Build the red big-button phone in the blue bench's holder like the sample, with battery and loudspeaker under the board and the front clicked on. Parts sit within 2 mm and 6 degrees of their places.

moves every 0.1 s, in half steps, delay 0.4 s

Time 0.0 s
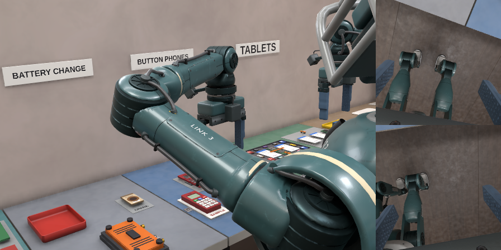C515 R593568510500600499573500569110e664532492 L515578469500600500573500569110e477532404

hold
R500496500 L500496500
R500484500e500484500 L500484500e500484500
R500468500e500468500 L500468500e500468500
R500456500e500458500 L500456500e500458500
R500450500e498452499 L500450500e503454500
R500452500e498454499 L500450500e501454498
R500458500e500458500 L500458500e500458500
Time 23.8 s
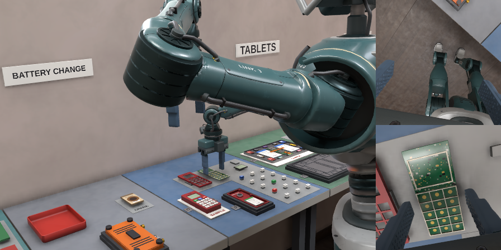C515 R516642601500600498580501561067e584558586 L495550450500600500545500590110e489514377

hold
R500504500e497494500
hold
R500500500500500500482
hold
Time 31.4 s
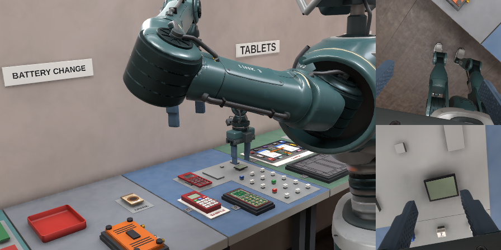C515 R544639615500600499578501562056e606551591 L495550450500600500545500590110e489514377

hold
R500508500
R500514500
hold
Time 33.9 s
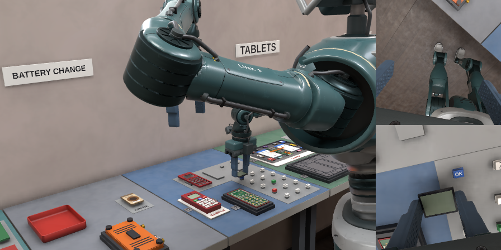C515 R538637573496600500579503562043e605552591 L495550450500600500545500589110e489514377

R492504450
R495508468
R497510482
R498508493
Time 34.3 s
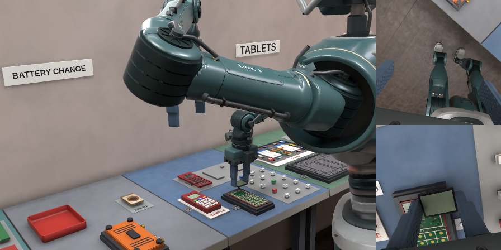C515 R535637554495600501579504561043e597555590 L495550450500600500545500589110e489514377

R500504497
hold
hold
R502506501
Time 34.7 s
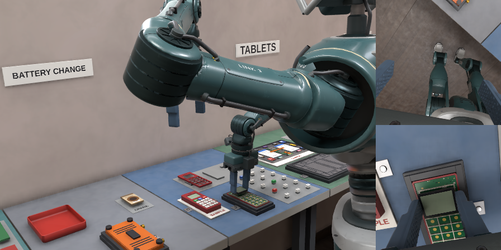C515 R534639548494600500579504561043e594557589 L495550450500600500545500589110e489514377

R502510501502500501500
R503508500
R506502499
hold
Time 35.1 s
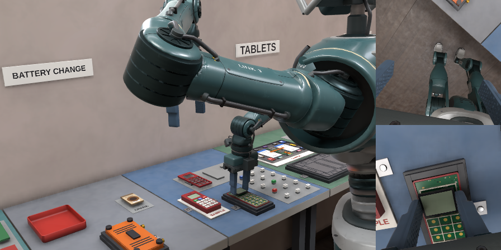C515 R534639548494600500579504561043e594557589 L495550450500600500545500589110e489514377

R503502500500502500506
R500502500
hold
hold
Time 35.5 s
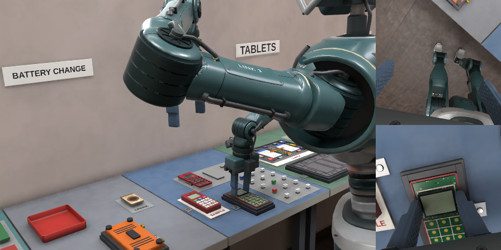C515 R535640548494600501579504561043e595558589 L495550450500600500545500590110e489514377

R500496500
R498488499
R500480503
R511482512
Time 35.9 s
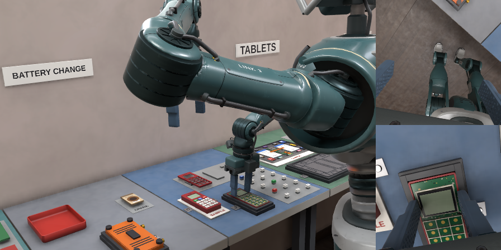C515 R535640548494600501579504561049e595558588 L495550450500600500545500590110e489514377

R528490523498498499472
R548496542498500496500
R568500559
R582502567498500496500
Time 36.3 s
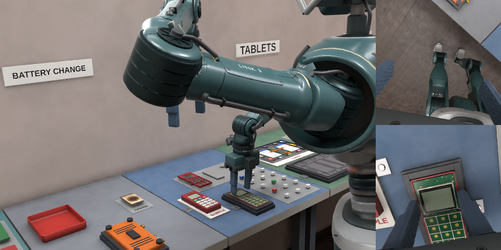C515 R536637549494600501579504561049e597556589 L495550450500600500545500590110e489514377

R585502570
R579502565498500496500
R570502560
R557506550500500497500
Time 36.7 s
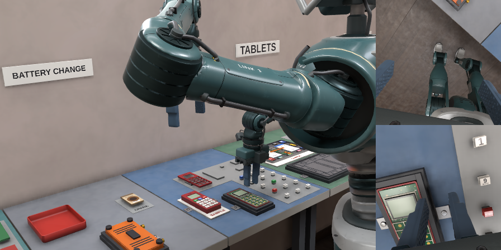C515 R550637560496600500579503561021e613551591 L495550450500600500545500589110e489514377

R545512537500500497500
R523518519500500497500
R506518508
R500512500
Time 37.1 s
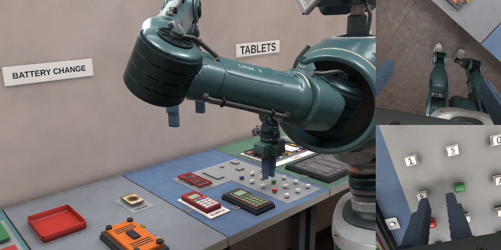C515 R565637573498600499579502561021e629544588 L495550450500600500545500590110e489514377

R500506500
hold
hold
hold
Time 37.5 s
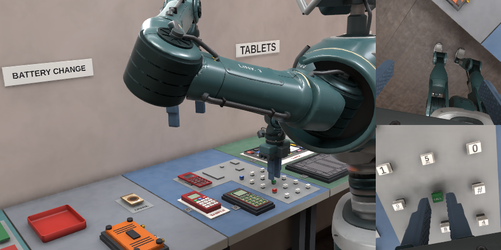C515 R568641576499600499579501561021e630544588 L495550450500600500545500590110e489514377

R498506499
R498512499
hold
R500504500
R500502500500500500489
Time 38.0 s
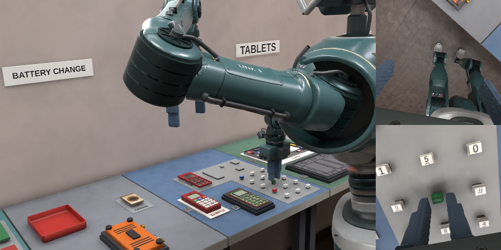C515 R568641576499600499579501561021e630544588 L495550450500600500545500589110e489514377

hold
hold
hold
R500496500
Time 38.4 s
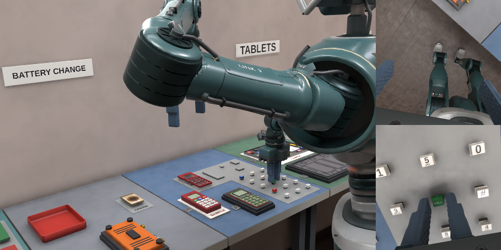C515 R568643576499600499579501561018e629545588 L495550450500600500545500589110e489514377

R500484500500500500497
R497472495
R477470471499500504500
R455474448499500507500
R438486431498500509500
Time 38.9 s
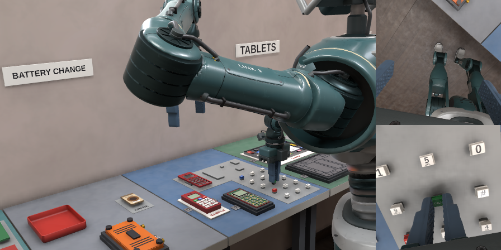C515 R568642576499600499579501561013e630544588 L495550450500600500545500589110e489514377

R431496423497500510500e436526512
R430500419497500510500e427530510
R431498420498500512500e422532503
R437500425498500509500
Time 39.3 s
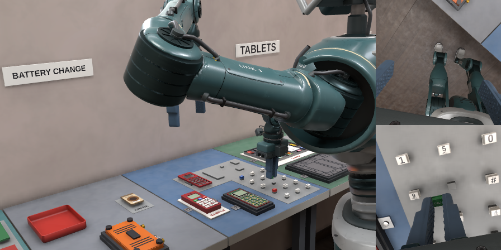C515 R561636568496600499579504561013e625546589 L495550450500600500545500590110e489514377

R445500434498500509500
R454502446498500509500
R465504458
R478508474499500504500
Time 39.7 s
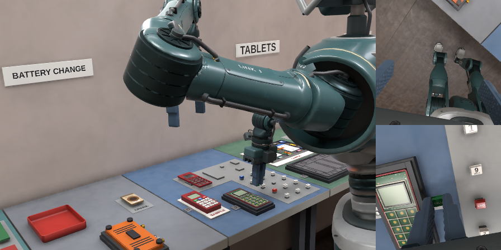C515 R548636552489599497579511561013e612551591 L495550450500600500545500589110e489514377

R489510485
R497508495
R500506500
hold
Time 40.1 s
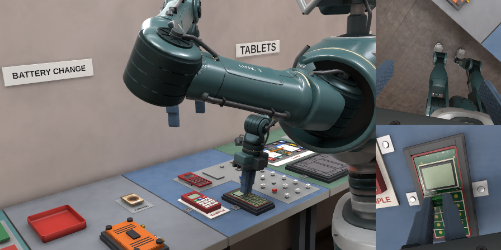C515 R537637539484599495578516560013e599558589 L495550450500600500545500589110e489514377

hold
R500500500
hold
hold
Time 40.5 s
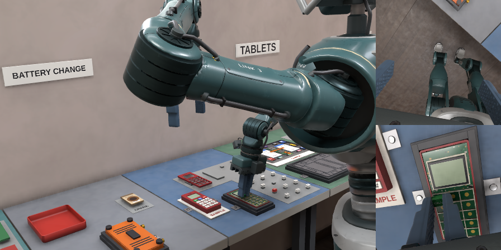C515 R536638538483598495578517560013e598559589 L495550450500600500545500589110e489514377

R500502500
R501504498
R504504498
R506504499
hold
R503500500500500500504
hold
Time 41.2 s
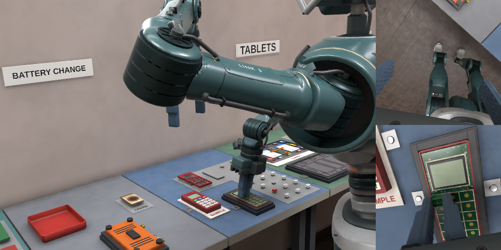C515 R536639538483598495578517560013e598559588 L495550450500600500545500590110e489514377

hold
R497492500
R497486503
R503488515501500498500
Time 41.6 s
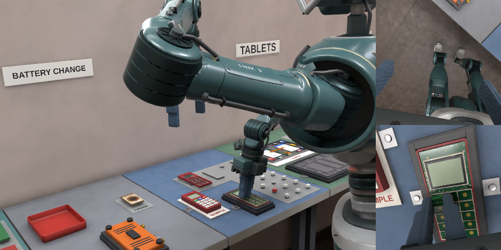C515 R537639538483598495578517560017e599559589 L495550450500600500545500590110e489514377

R510492532501500496504
R519496559501500493500
R525498583500500490500
R529500597502500488500
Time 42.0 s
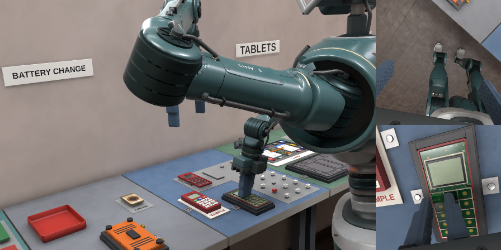C515 R537637539483598495578516560017e599558589 L495550450500600500545500590110e489514377

R532500599503500487500
R529500594503500487500
R527500584502500488500
R522508567502500491500
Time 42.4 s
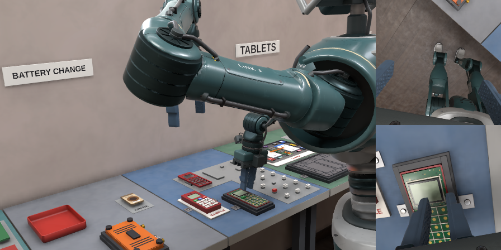C515 R541637553489599496579511561021e609553591 L495550450500600500545500589110e489514377

R516514550502500494500
R508518525501500496500
R502518507e492502501
R500512500e489500501
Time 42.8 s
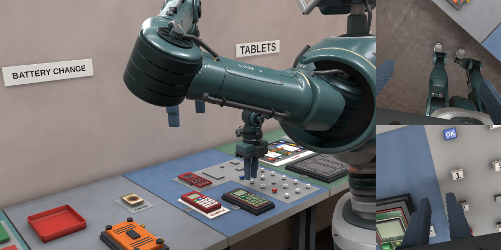C515 R548637573497600498579503561021e615549591 L495550450500600500545500589110e489514377

hold
R500500500
hold
hold
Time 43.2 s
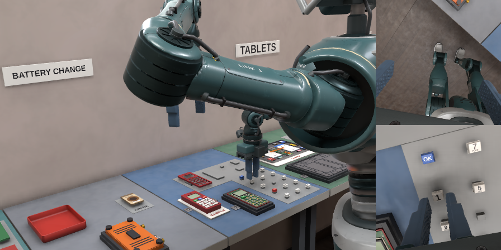C515 R549641578500600498579501561021e614549591 L495550450500600500545500590110e489514377

R500508500
R500514500
R500512500
hold
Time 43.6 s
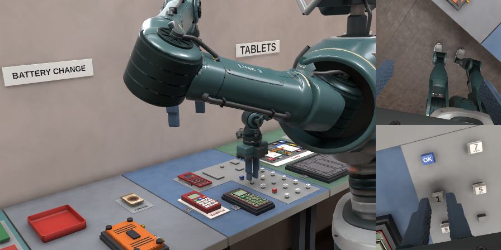C515 R549641578500600499579501561021e614549591 L495550450500600500545500590110e489514377

hold
R498500499500500500489
hold
R500500500
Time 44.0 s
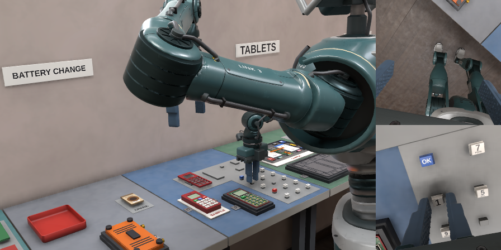C515 R549643578500600499579501561021e613550591 L495550450500600500545500589110e489514377

hold
R500498500
R500486500
R499472494
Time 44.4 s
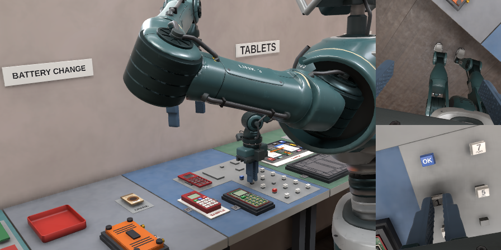C515 R549643578500600499579501561013e613550591 L495550450500600500545500589110e489514377

R494468472500500503500
R486472445499500507500
R480484424497500510500
R477496411497500510500
R477500406498500512500
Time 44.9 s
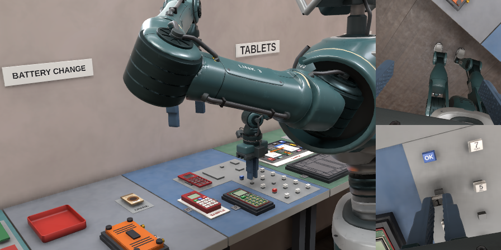C515 R549638575499600499579502561013e614549591 L495550450500600500545500589110e489514377

R475500404498500512500
R479500413498500509500e454522496
R481500425498500509500e455518494
R484502440498500509500
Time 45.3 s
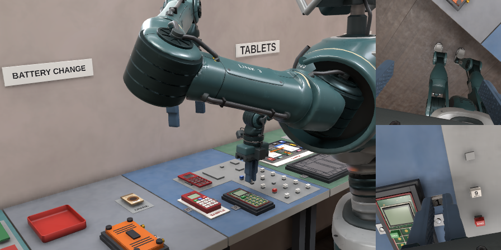C515 R544636557491600497579509561013e610552591 L495550450500600500545500590110e489514377

R487506453
R493508471499500502500
R497510485499500502500
R499508494
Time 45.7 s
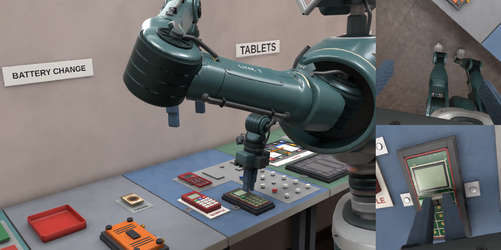C515 R540636540485599496578515560013e601556590 L495550450500600500545500589110e489514377

R498504499
hold
hold
hold
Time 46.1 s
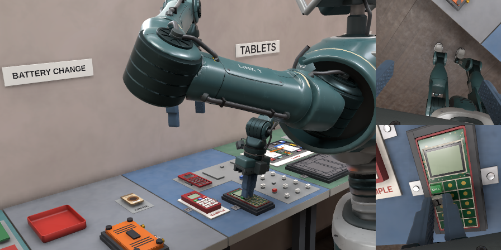C515 R539638535483598495578516560013e598559589 L495550450500600500545500589110e489514377

R500504500
R500508500
R503506500
R506504499
R506502499
R503500500500500500504
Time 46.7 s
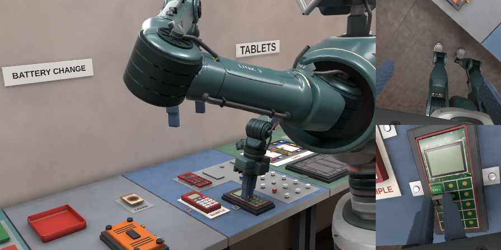C515 R538639535483598495578516560013e597560588 L495550450500600500545500589110e489514377

hold
hold
hold
hold
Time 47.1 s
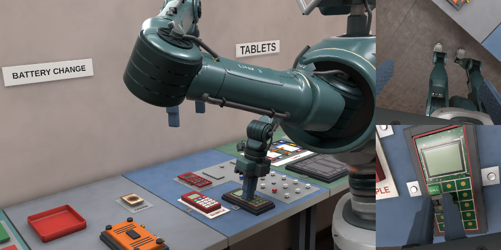C515 R539639535483598495578517560013e598560588 L495550450500600500545500590110e489514377

R497492500
R499486502
R511488509
R523492519501500498504
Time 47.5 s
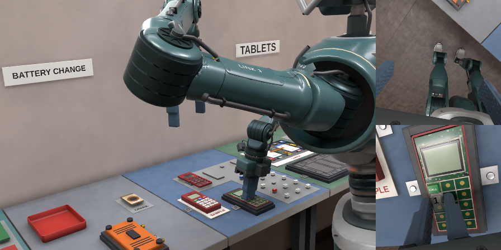C515 R539639535483598495578516560017e598560588 L495550450500600500545500590110e489514377

R545496537501500496500
R563500552501500493500
R575502559502500491500
R578502562502500491500
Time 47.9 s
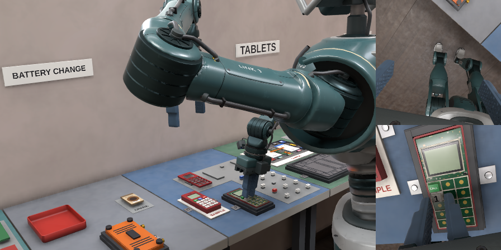C515 R541637536484599495578516560017e601558589 L495550450500600500545500589110e489514377

R580500563502500491500
R582500565502500491500
R582502565502498491500
R578502562502500491500
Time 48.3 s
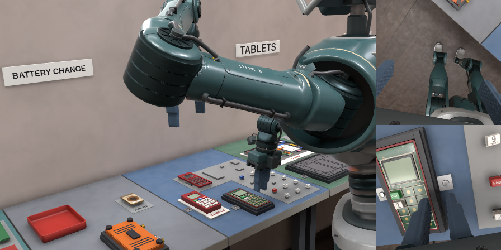C515 R553637546488599496579512560021e614552590 L495550450500600500545500589110e489514377

R570502557501500493500
R562502551501500493500
R549506541502500494500
R537510530501500496500
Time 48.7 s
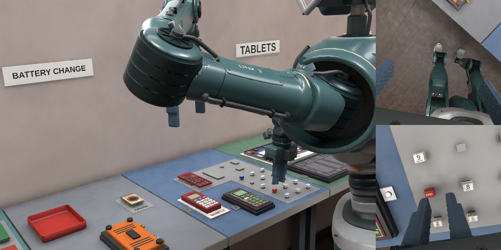C515 R573637562494600498579506561021e636541586 L495550450500600500545500590110e489514377

R522514518
R508516506
R500512500501500498500
hold
